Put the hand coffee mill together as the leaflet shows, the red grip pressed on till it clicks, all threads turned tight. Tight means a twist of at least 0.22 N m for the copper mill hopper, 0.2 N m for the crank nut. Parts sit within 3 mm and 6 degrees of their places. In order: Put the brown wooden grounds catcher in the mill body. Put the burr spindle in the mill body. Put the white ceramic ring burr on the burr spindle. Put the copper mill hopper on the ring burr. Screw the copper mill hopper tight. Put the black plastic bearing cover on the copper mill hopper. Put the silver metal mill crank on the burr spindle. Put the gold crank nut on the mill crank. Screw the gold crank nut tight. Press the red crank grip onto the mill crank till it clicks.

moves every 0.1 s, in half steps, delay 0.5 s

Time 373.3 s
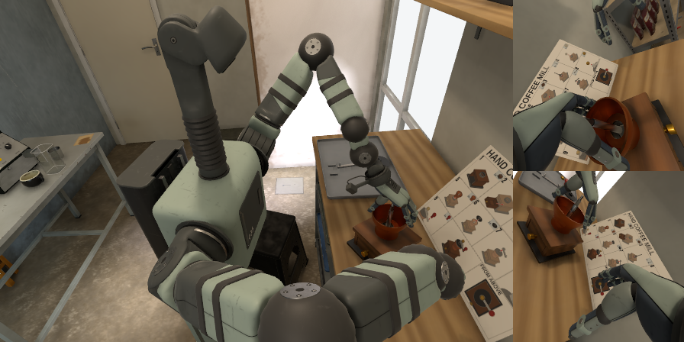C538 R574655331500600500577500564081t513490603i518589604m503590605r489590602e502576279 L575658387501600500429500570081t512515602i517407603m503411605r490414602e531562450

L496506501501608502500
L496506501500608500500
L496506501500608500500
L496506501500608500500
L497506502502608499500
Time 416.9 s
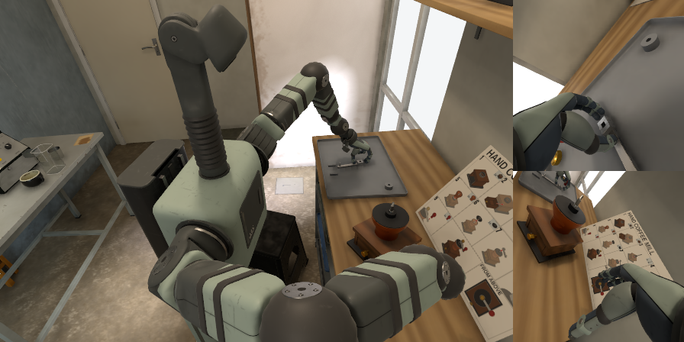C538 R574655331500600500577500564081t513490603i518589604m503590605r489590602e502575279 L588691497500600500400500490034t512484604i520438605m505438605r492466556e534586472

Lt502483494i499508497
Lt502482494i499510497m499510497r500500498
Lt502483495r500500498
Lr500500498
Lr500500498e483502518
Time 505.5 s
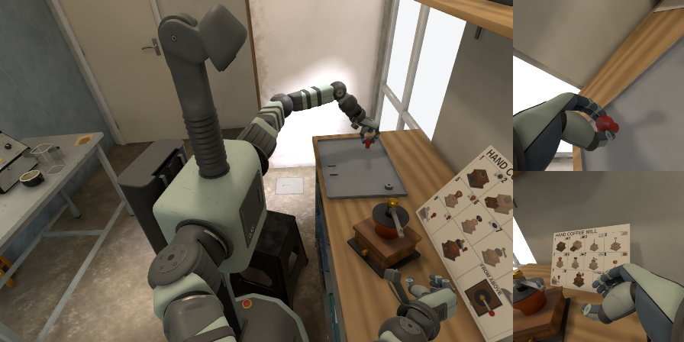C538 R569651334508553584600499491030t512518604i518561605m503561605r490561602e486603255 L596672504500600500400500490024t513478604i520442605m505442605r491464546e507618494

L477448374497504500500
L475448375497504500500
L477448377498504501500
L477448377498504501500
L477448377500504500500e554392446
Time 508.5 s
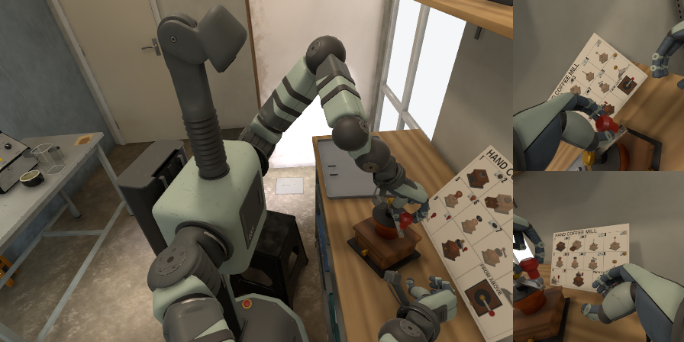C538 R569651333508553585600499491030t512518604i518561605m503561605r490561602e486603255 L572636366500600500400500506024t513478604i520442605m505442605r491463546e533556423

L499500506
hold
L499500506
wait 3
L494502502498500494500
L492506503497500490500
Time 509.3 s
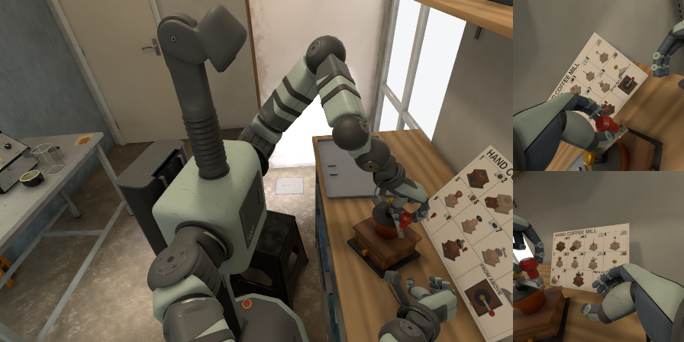C538 R569651333508553585600499491030t512518604i518561605m503561605r490561602e486603255 L572636367500600500400500506024t513478604i520442605m505442605r491463546e533556424

L492508503
L495510504
L500512503
L500512503
L498510501
L497510502
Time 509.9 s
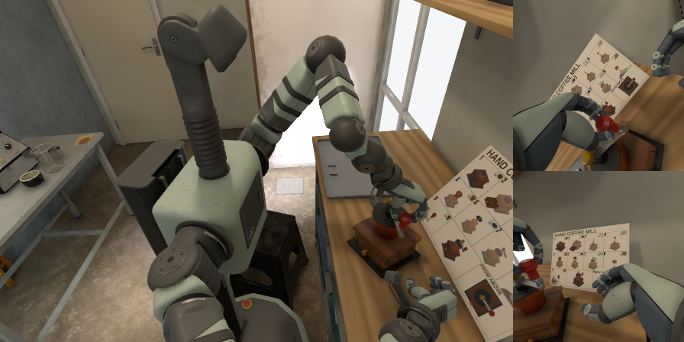C538 R569651333508553585600499491030t512518604i518561605m503561605r490561602e486603255 L572637367504600499400504506024t513478604i520442605m505442605r491463546e533556423

L497510502
L498512501
L498512501
L500510503
L498498501
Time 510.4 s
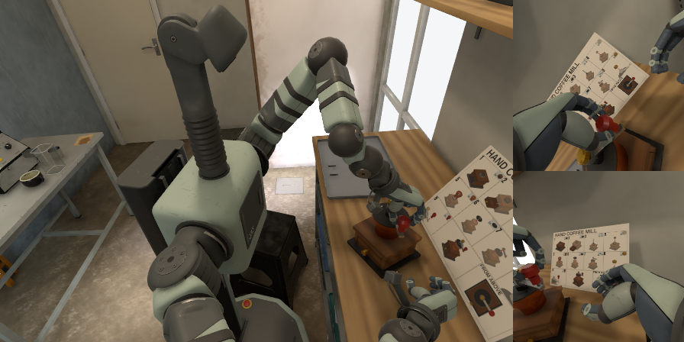C538 R569651333508553585600499491030t512518604i518561605m503561605r490561602e486603255 L572640367504600499400504506024t513478604i520442605m505442605r491463546e534557422

L498498504
hold
hold
hold
hold
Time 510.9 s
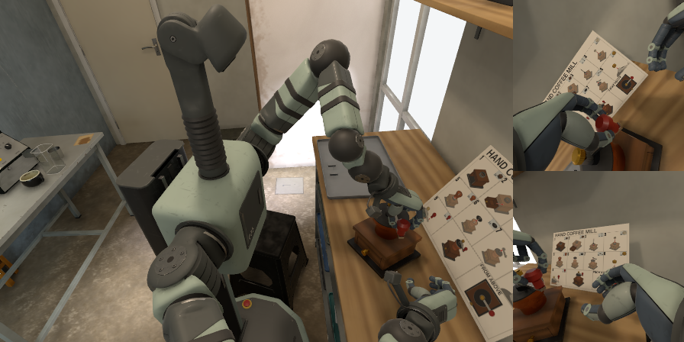C538 R569651333508553585600499491030t512518604i518561605m503561605r490561602e486603255 L572642366505600499400505506024t513478604i520442605m505442605r491463546e535558421

hold
Lt501481494i499512496m500509496r500501501
Lt503468486i498518493m500516493
L498500504t504464483i497520492m499518492
L498502504t505463482i497520492
L497504502r500499500
L497510502m501517493
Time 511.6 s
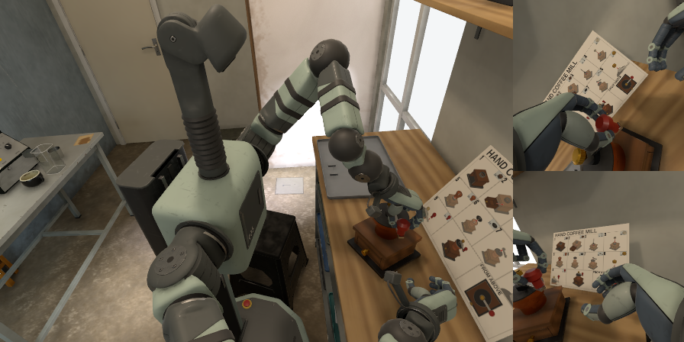C538 R569651333508553585600499491030t512518604i518561605m503561605r490561602e486603255 L572642367504600499400504506024t513478604i520442605m505442605r491464546e535558421

L498516504i498521492
L499522506
L499526506
L498528504t504463481i496519494
L499530506
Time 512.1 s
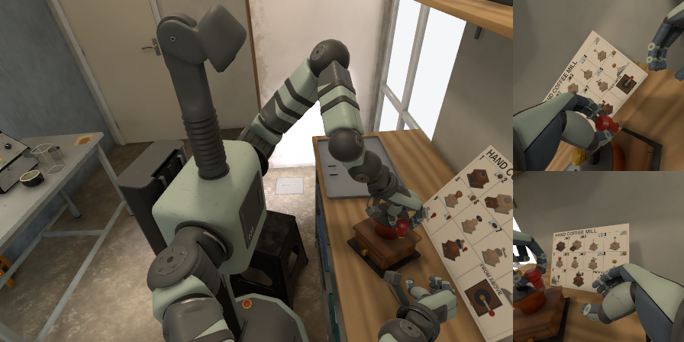C538 R569651333508553585600499491030t512518604i518561605m503561605r490561602e486603255 L572642366505600499400505506021t513477604i520443605m504444604r491464547e535558421

hold
hold
L499524506
L499518506
L499514506
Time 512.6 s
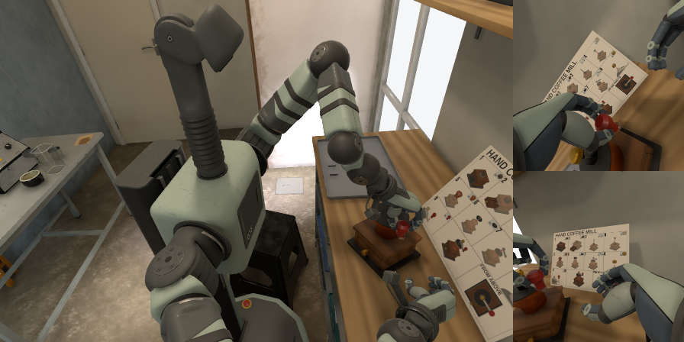C538 R569651333508553585600499491030t512518604i518561605m503561605r490561602e487603255 L572643366506600498400506505021t513476604i520442605m505443604r491463547e535559420

L498510507
L498510507
hold
hold
L498502507t503469486i498518494m499515494
L498496507t502473489i498515495m499513495
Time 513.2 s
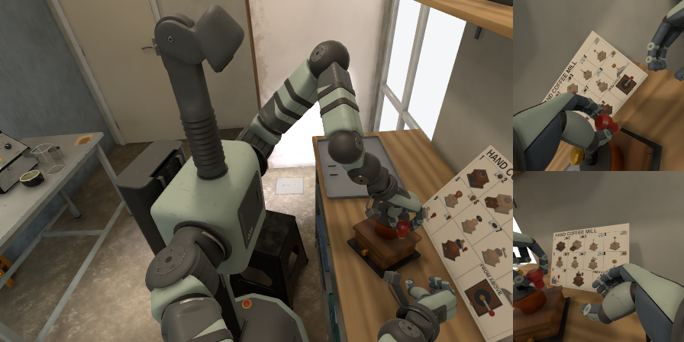C538 R569651333508553585600499491030t512518604i518561605m503561605r490561602e487603255 L572643366505600499400505506022t513476604i520442605m505443604r491463547e535559421

L498494504t502477491i498514496m500512496
L497492502t502479493i498512497m500510497
L497492502t502480493i498511497
L498492501t502481494i498510497m500509496
Lt502482495i499510498m500509497
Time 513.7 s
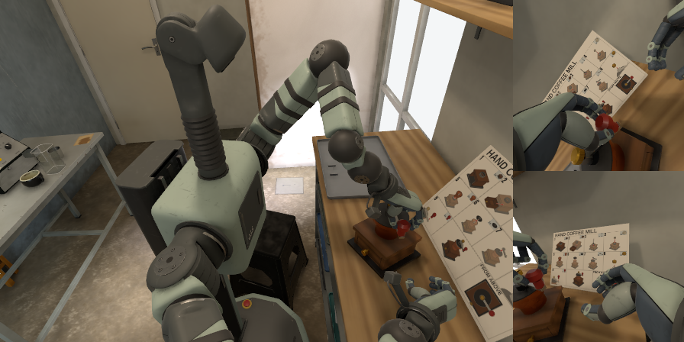C538 R569651333508553585600499491030t512518604i518561605m503561605r490561602e486603255 L572642367505600499400505506022t513476604i520442605m504443605r491463547e535558421

L497494500t502483495i499509498m501508497
hold
hold
hold
L504502499499490498500t502479493i498510497m500510496
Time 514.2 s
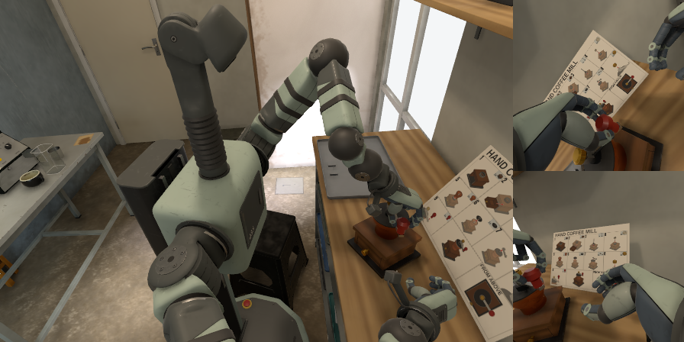C538 R569651333508553584600499491030t512518604i518561605m503561605r490561602e486603255 L572641367504600499400504506023t513478604i520442605m504443605r491463547e534558422

L513508500499480498500i498511497
L520508500500470500500t502478493
L527504502500462500500e493502445
L533504507502456499500e485500438
L534502512502454499500e484502437
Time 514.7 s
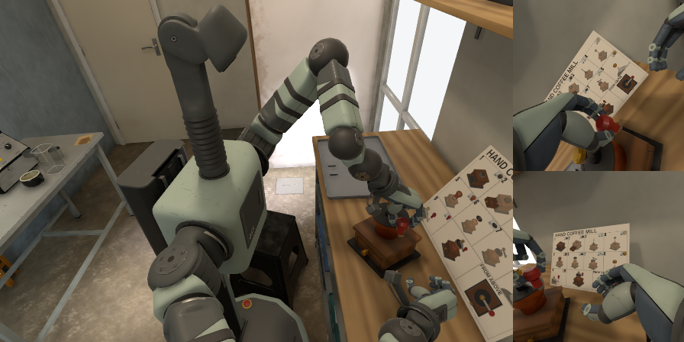C538 R569651333508553584600499491030t512518604i518561605m503561605r490561602e486603255 L572641367504600499400504505023t513478604i520442605m505442605r491463547e534557422

L528502514500460500500e492508450
L520502513500470500500
L514502512500480500500
L509502508500486500500e498506481
L503502508
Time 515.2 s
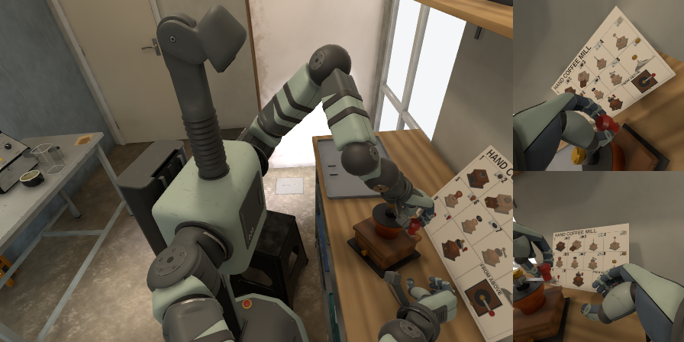C538 R569651333508553585600499491030t512518604i518561605m503561605r490561602e486603255 L579642367505600500404505472023t513477604i520442605m505443605r491463547e532558410

hold
hold
hold
hold
hold
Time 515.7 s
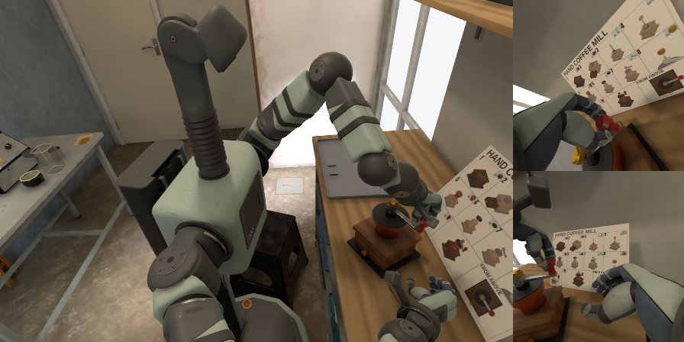C538 R569651333508553585600499491030t512518604i518561605m503561605r490561602e486603255 L584642369505600501413505452023t513478604i520442605m505443605r491463547e531559402

L495502504
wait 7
L495502504500502500500
L495502504500504500500
L495502504
L495502504501504502500
hold
hold
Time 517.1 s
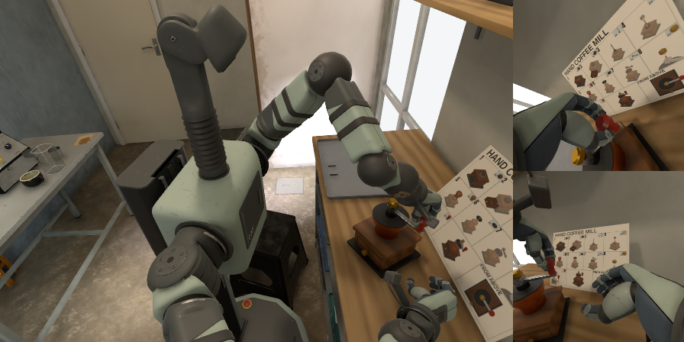C538 R569651333508553585600499491030t512518604i518561605m503561605r490561602e486603255 L584642369505600501413505451023t513477604i520442605m505443605r491463547e531559401

hold
hold
hold
Lt501489497i499506499m500505498
Lt501500500i500501500m500501500
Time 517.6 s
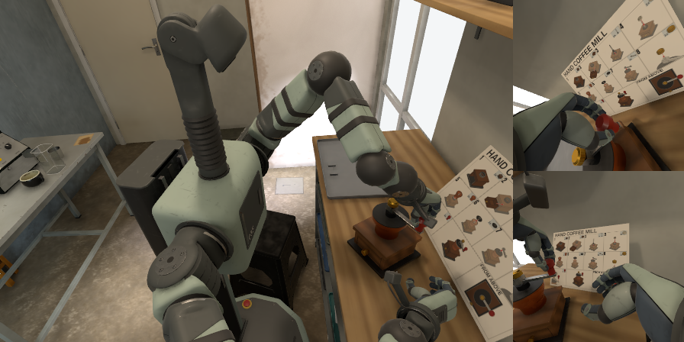C538 R569651333508553585600499491030t512518604i518561605m503561605r490561602e486603255 L583642368505600502412505453024t514478604i520441606m505442605r491463547e530559401

Lt500501500i500499500m500499500
L497504502500502500500
Lt499500500i500499500m500499500
L497500502t499501500i500499500m500499500
L498492504t499505500i500495500m500495500
L498482504t499510500i499491500m500491500r500501504
L497472502t499511500i499489500m500489500
L497466502i500493500r500501504
L495462506i500498500m500496500r500501504
L488462514r500501504
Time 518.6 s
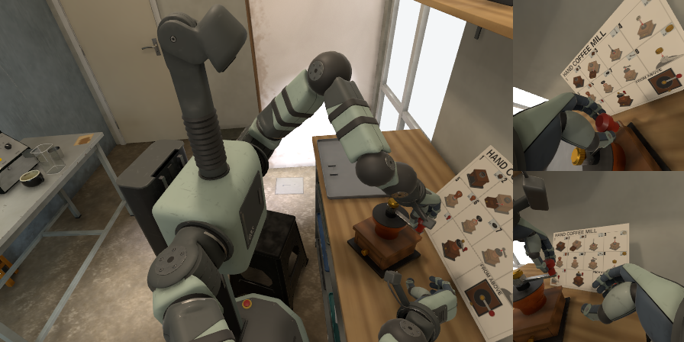C538 R569651333508553585600499491030t512518604i518561605m503561605r490561602e486603255 L583642369504600502411505454029t513481604i520438606m505440605r491463547e530559402

L470466536r500501503
L451470555r500501502
L445476562
L448482557
L458490544
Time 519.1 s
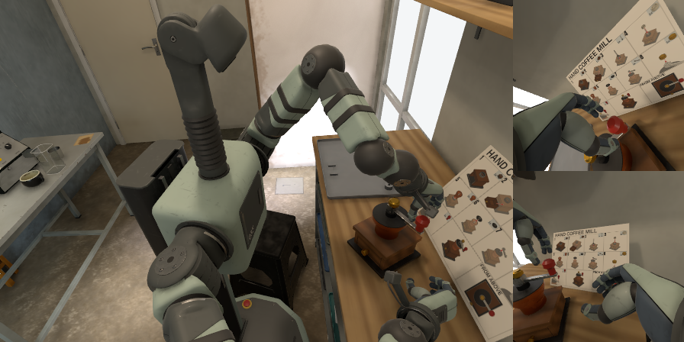C538 R569651333508553585600499491030t512518604i518561605m503561605r490561602e486603255 L582634370505600502411505454050t512491605i520429606m505429605r491465553e526554405

L470494530
L485496517
L495498506500498500500
hold
hold
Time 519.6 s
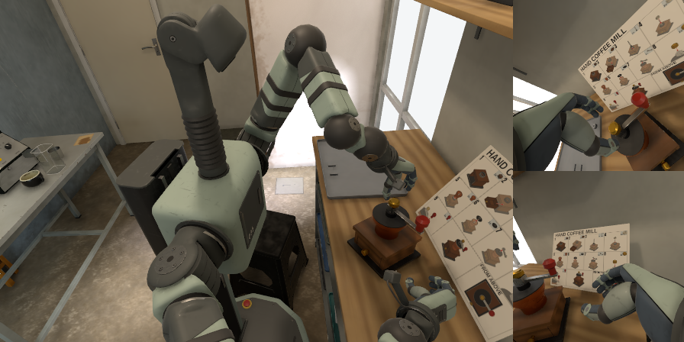C538 R569651334508553584600499491030t512518604i518561605m503561605r490561602e486603255 L570628383505600501411505454050t512492604i520429606m505429605r491466555e519547419

hold
hold
hold
hold
hold
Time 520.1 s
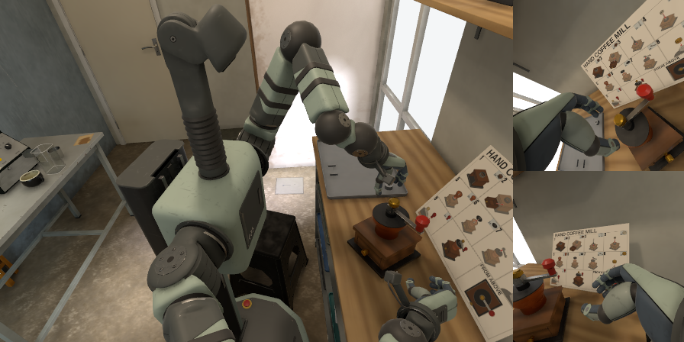C538 R569651333508553585600499491030t512518604i518561605m503561605r490561602e486603255 L568628385505600501412505453050t512492604i520429606m505429605r491466555e518547421

hold
hold
hold
hold
hold
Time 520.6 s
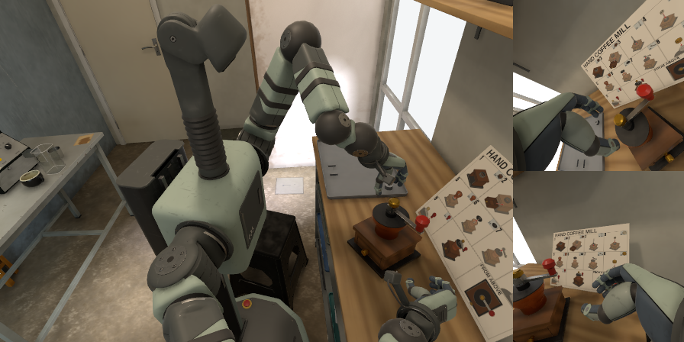C538 R569651333508553585600499491030t512518604i518561605m503561605r490561602e486603255 L568628385505600501412505453050t512492604i520429606m505429605r491466555e518547421

hold
hold
hold
hold
hold
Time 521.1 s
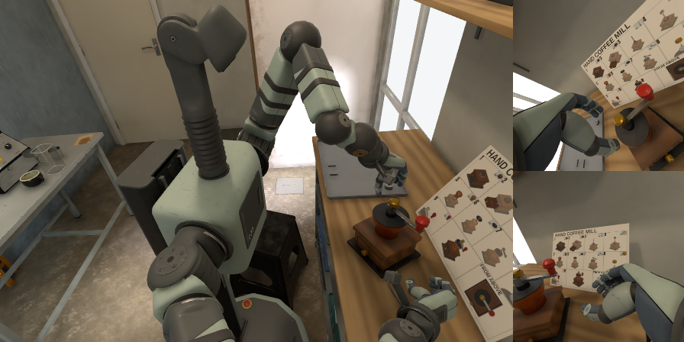C538 R569651333508553585600499491030t512518604i518561605m503561605r490561602e486603255 L568628385505600501412505453050t512492604i520429606m505429605r491466555e518547421

done
